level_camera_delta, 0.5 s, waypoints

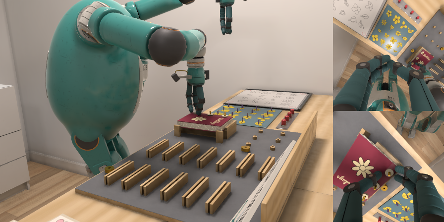R 90 294 1088, 0 100 -1, -25 1 97, 27, tips 0 -23 145, 12 22 146, -12 20 147. L 229 38 1281, 0 100 0, 1 0 -100, 0, tips 0 5 143, 12 -4 147, -12 -4 147. Base. Camera 375, -1 26 97, 100 5 0

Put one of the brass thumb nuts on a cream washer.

R519461500500482500501t500500500i500500500m500502500 L500500500t500499500i500502499m500502499
